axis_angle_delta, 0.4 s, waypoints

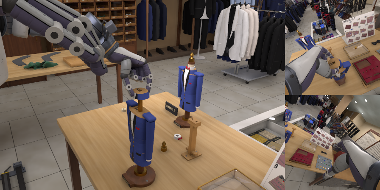R 449 -431 1367, 32 11 -94, 89 32 34, 96, tips 15 -12 123, 21 106 124, 4 106 125, -13 107 122, -28 104 102. L 550 13 1174, 21 -36 -91, -86 -50 0, 25, tips 15 -20 124, 15 -73 125, 6 -45 62, -10 -42 56, -22 -42 51. Camera 551 -670 1458, 1 92 -40, 100 -1 0

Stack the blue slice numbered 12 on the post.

right position: 0.0 -0.1 0.0; rotation: 0.21 0.02 0.98 0.1; thumb: 0.0 0.0 0.0
left position: 0.0 0.0 -4.0; rotation: -0.09 0.18 0.98 0.7; gripper: 0.9; thumb: 0.1 -2.0 -0.5; index: 0.2 2.0 -0.5; middle: 0.0 0.1 0.1; ring: 0.0 0.0 0.0; little: 0.0 0.0 0.0
